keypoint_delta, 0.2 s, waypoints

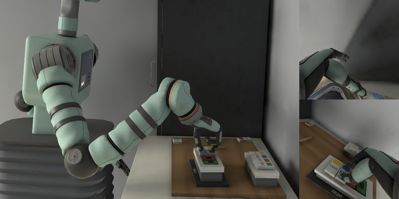R 160 360 1123, 1 95 31, 100 -1 1, 11, tips 13 23 104, 13 57 106, 6 36 62. L -104 628 1660, 59 51 -62, -34 -54 -77, 81, tips 13 10 103, 18 -89 104, 3 -89 105. Base. Camera 1301, 0 20 98, 100 0 0

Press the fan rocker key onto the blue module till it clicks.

R501492499496499501505499501t499498501i500500500m500501500 L501500499499500501499499501 B500500500
